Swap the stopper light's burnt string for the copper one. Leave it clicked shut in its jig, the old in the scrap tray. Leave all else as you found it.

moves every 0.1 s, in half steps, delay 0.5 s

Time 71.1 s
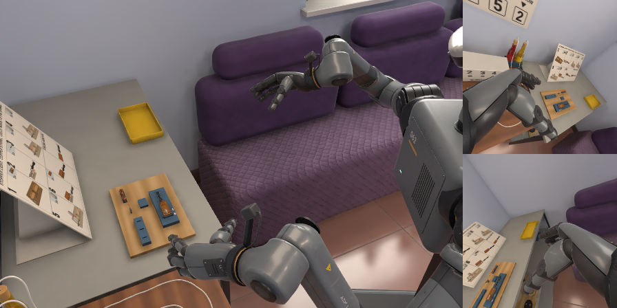C538 R520652507424555465465511593096t517487622i529606624m506607625r482607621e625671547 L484651381490544589595477522096t517513622i529394624m506393625r482393621e572694339

hold
B500500494
B500500479
R501500502 L501500502 B500500460
B500500445
R504500505 L500498506 B500500441
B500500448
B500500464
R499500496 B500500484
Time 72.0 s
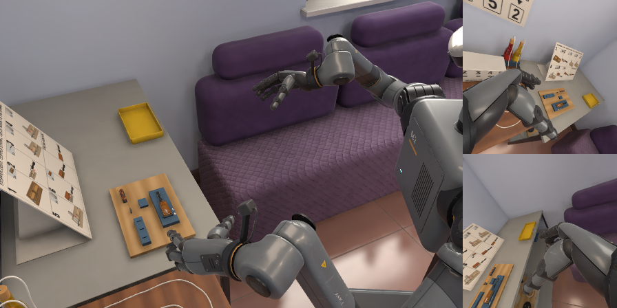C538 R523652511423555468468511594096t517487622i529606624m506607625r482607621e627671547 L482651386494544590595477518096t517513622i529394624m506393625r482393621e570694340

R496500495 L500502494
B500500501
B500500498
B500500495
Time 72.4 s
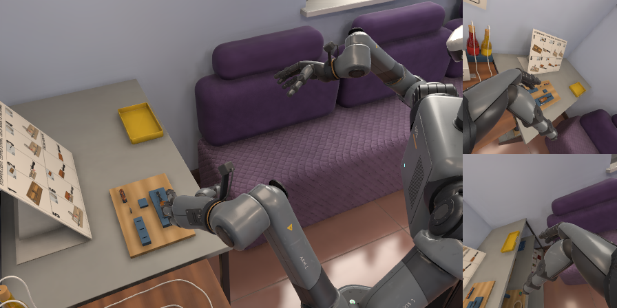C538 R539652529419555480484511598096t517487622i529606623m506607625r482607621e648671547 L478650413508544589597477503096t517513622i529394623m506393625r482393621e557693352

B500500492
B500500491
B500500489
B500500489
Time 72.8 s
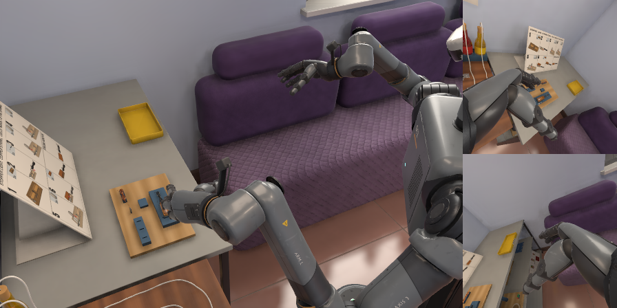C538 R540652529418555482485511598096t517487622i529606623m506607625r482607621e651671546 L478651414510544589597477501096t517513622i529394623m506393625r482393621e555694354

B500500487
B500500487
B500500485
B500500485
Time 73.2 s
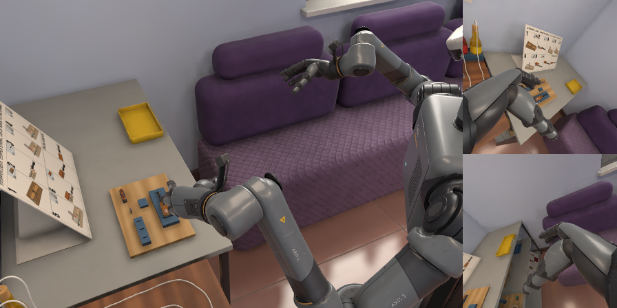C538 R542652531418555483487511599096t517487622i529606623m506607625r482607621e653671546 L478651418511544589597477499096t517513622i529394623m506393625r482393621e554694356

B500500484
B500500484
B500500483
B500500482
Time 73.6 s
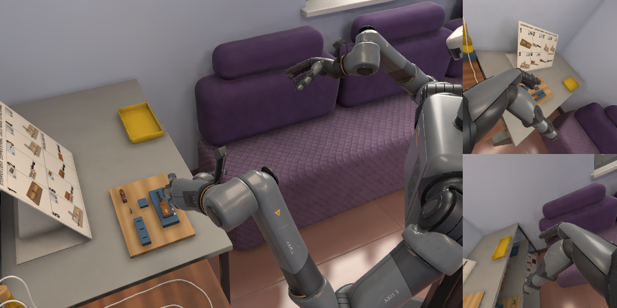C538 R547652535418555486491511599096t517487622i529606623m506607625r482607621e658671545 L478651424515544589597477496096t517513622i529394623m506393625r482393621e552694359

B500500482
B500500482
B500500482
B500500482
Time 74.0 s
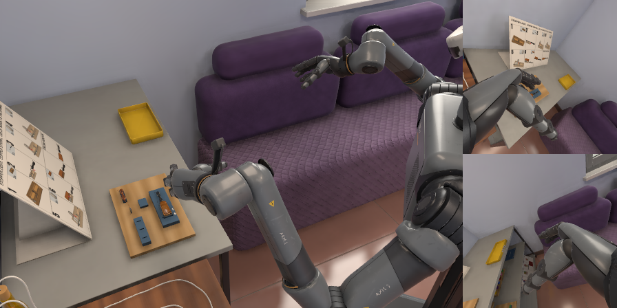C538 R552652539417555490496511599096t517487622i529606623m506607625r482607621e663671544 L478651431519544588597477491096t517513622i529394623m506393625r482393621e549694363

B500500482
B500500483
B500500484
B500500484
